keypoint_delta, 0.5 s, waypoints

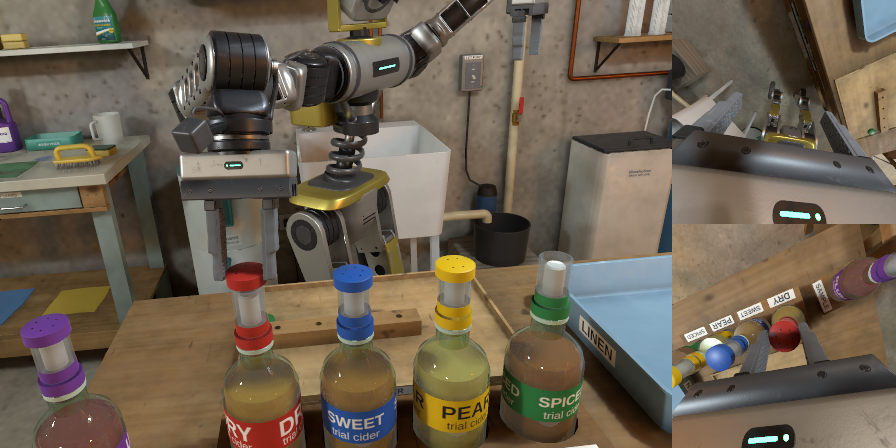R -109 243 480, -2 96 -29, -100 0 7, 41. L 403 102 1156, 0 100 0, -57 0 -82, 110. Base. Camera 529, -2 38 92, 100 5 0

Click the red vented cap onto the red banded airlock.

R500528498485501505514502503 L500500500 B500500500
